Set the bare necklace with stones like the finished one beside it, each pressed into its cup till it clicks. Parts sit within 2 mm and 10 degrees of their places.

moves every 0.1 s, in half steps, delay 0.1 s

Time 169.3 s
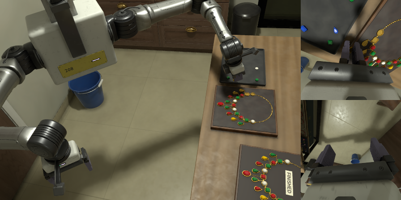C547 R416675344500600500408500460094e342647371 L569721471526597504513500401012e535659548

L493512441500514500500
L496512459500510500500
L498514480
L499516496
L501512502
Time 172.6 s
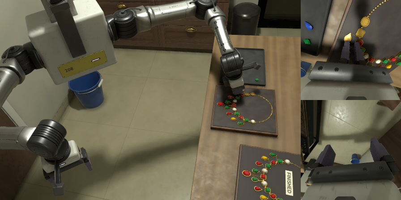C547 R416675344500600500408500460094e342647371 L568727459526597502504500400015e540660535

hold
L499502502
hold
hold
hold
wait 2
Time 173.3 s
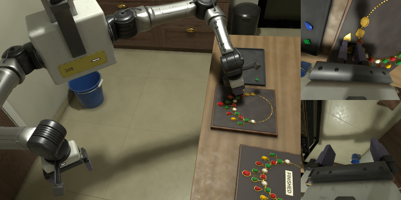C547 R416675344500600500408500460094e342647371 L568727459526597501504500400021e540660535

L500484500
L499472504
L499472523500496500500
L498484548500490500500
L498492581500484500500
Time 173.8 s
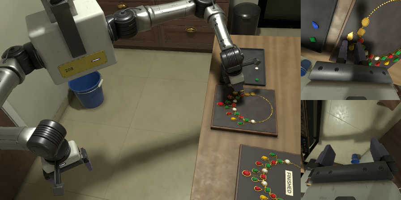C547 R416675343500600500408500460094e342647371 L567722462526597502506500400021e539660538

L496496601500482500500
Re500498500 L496508603500482500500e462504585
L495520591500484500500e464506569
L497528566499488502500e473504548
L499528544500492500500e484500526
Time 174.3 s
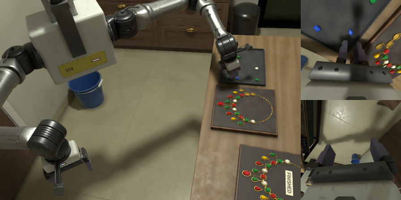C547 R416675344500600500408500460094e342647371 L567724486526596505521500402021e531660557

L500524521500496500500e493504510
L500520506500498500500
hold
L500504500
hold
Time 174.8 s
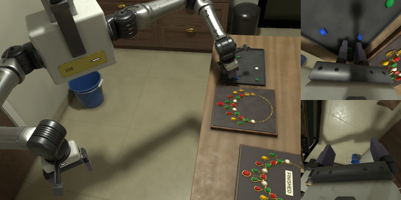C547 R416675344500600500408500460094e342647371 L566729490525597506524500403021e529660560

hold
L500508500
L502516501500498500500
L502516501
L500510500
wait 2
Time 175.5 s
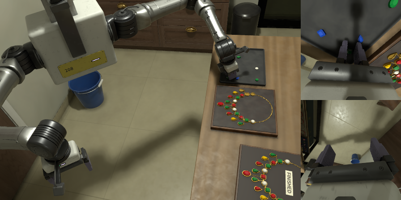C547 R416675344500600500408500460094e342647371 L567732490525597506525500403021e529660559

L500500500500500500480
hold
hold
hold
hold
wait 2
